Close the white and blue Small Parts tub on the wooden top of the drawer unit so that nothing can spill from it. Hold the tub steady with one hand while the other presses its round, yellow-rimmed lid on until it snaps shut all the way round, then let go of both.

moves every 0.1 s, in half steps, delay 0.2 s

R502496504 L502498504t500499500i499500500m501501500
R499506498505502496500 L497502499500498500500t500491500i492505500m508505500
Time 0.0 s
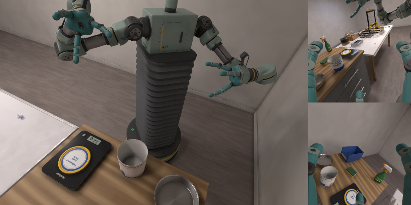C540 R448548377531516406405512471142t500418647i571541647m429541647e393594455 L571589401401509489487471595142t500582647i571459647m429459647e638618469

R497520490511506490500 L489506492502496499500t500488500i490506500m510506500
R494544478521512479500 L478516482504492498500t500491500i494503500m505503500
R490568465532516469500 L465526473506488499500t500491502i487507503m513507503
R486588453541522460500 L452536461508484498500t500502500i498501500m502501500
R485598445546526453500 L443544452510480497500t500501499
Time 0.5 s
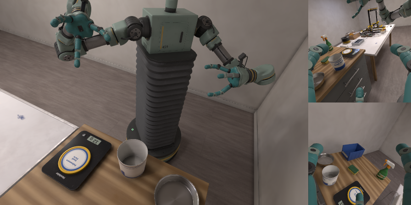C540 R447553375529521407405520475142t500418647i571541647m429541647e393594455 L569591399401510487484470594127t500571647i562464647m438464647e637618468

R485604441548532452500 L438548446510478497500t500501499
R485606441548534452500 L433552444510476497500t500490501i488507501m512507501
R483606442546538453500 L432554442511476499500t500475501i469518499m531518499
R483606442546540453500 L432554442511474499500t500500499i502499499m498499499
R483606442545544456500 L431554440511474499500
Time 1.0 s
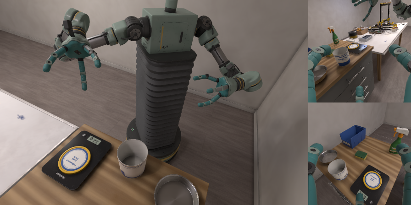C540 R444572364522540411414550501142t500418647i571541647m429541647e393594454 L558599389404512475473465589119t500569647i558466647m442467647e630623465

R485606441543546457500 L431554440511474499500e432530479
R485598445540544463500 L436550446509476500500e432526479
R486586453533540468500e502440468 L444542454509480500500t500502500e438522483
R485574460527538473500e505452469 L452536461506482499500
R484574463525540474500e519496457 L454536460506482499500
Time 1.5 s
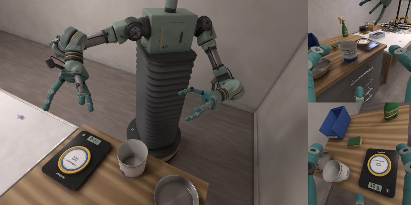C540 R440597350513563424442567546142t500418647i571541647m429541647e394588448 L543612375410515459457458579120t500568646i559466647m441466647e617630462

R484582459529544473500e540544441 L450540456507480501500
R485594452533550471500 L443544452507480501500
R490600447533552473500 L442542453507480501500
R493594448530550474500e564556427 L449538458507482501500
R493574459524542482500e553532439 L462530467505484502500
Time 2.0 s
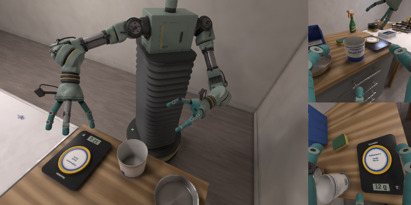C540 R436612342505575434470564570142t500418647i571541647m429541647e398588439 L534620367415517450448454572122t500569646i560465646m440466646e606633459

R496550473518532487500e536512456 L474520479504488500500
R497524488510518493500 L487508491
hold
R501500502
hold
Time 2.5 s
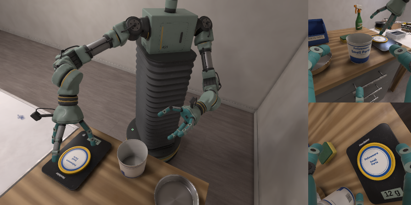C540 R435628334500585447500553585142t500418647i571541647m429541647e407595428 L526626359421519442441451564122t500569646i560465646m440466646e597635457

hold
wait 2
R500494504
R501492506 L503492505
hold
hold
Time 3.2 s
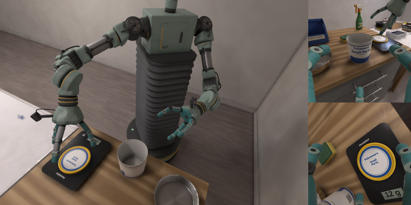C540 R435628334499585447501553585142t500418647i571541647m429541647e408595428 L525626359421520442441451564122t500569646i560465646m440466646e596635457

hold
R501498502
R500508496
R500522487
R501542475e523518482
R501556466e528522480
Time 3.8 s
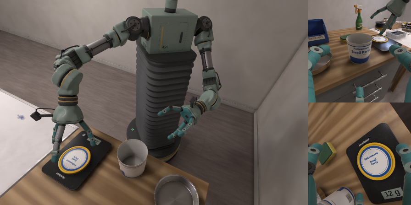C540 R434628334499585447501553585142t500418647i571541647m429541647e408595428 L526626359421520442441451564122t500569646i560465646m440466646e597635457

R500560469
R500556478
R502546490
R501534497t500504500i497498500m503498500
R501522502t500512500i490494500m510494500
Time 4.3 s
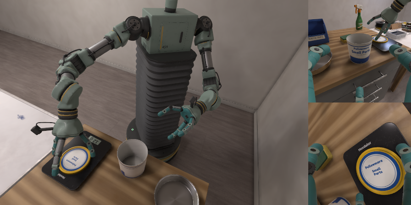C540 R434639328500585448501552585142t500418647i571541647m429541647e412599425 L526626359421520442441451564122t500569646i560465646m440466646e597634457

R502512504i490494500m510494500
R502506504t500510500i490495500m510495500
R501506502t500507500i501502500m499502500
R501504502t500506500
Rt500505500
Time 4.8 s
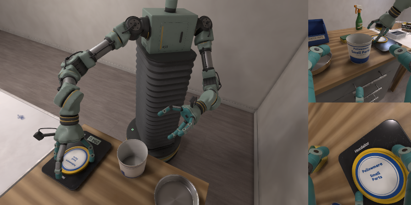C540 R434644327499585447501553585129t500430647i565535646m435535646e413601425 L526626359421520442441451564122t500569646i560465646m440466646e597634457

Rt500495500i491497501m508497501
Ri491497501
Ri490497501m509497501
Rt500498500
hold
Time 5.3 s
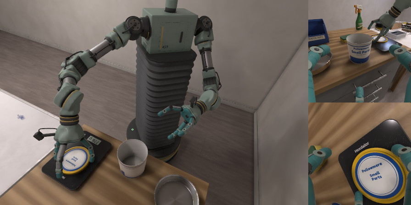C540 R434644327499585448501552585127t500432647i565534646m435534646e413601425 L526626359421520442441451564122t500569646i560465646m440466646e597634457

hold
hold
hold
hold
R503484501
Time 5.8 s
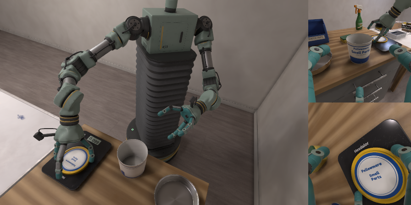C540 R434644327499585448501552585128t500430647i565534646m435534646e413601425 L526626359421520442441451564122t500569646i560465646m440466646e597634457

R505462502
R518430500499498498500
R532404502501494497500
R554390501502488495500
R568386498505484493500
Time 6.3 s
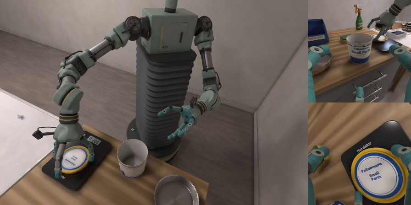C540 R435642327500585448501552585128t500430647i564534646m436534646e413599424 L526626359421520442441451564122t500569646i560465646m440466646e597634457

R582394496505482493500e535450448
R595408494507480492500e543454446
R610432493507478492500
R622454494509476491500
R631476494509476491500
